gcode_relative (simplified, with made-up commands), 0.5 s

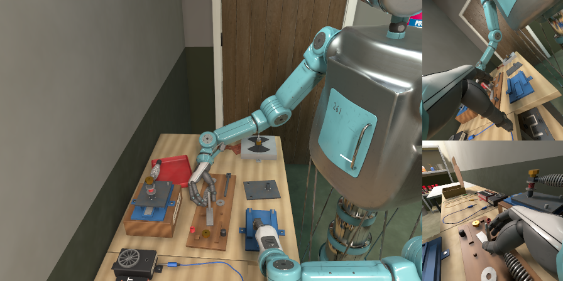R 483 -156 61, -23 71 -67, 95 31 0, 24, tips 15 27 124, 24 66 125, 6 66 125. L 403 138 131, -6 -44 -90, 11 89 -44, 96, tips 15 12 123, 24 -105 124, 6 -106 125. Base. Camera 657 649 825, -20 -82 -53, -97 25 -3

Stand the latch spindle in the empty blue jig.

T1 G91 G1 X0.0 Y0.0 Z0.0 A0.0 B0.0 C0.0 S9.6
T1 M100 (thumb) 0.2 8.2 0.0
T1 M100 (index) 0.8 -9.6 -0.3
T1 M100 (middle) -0.5 -8.1 -0.3
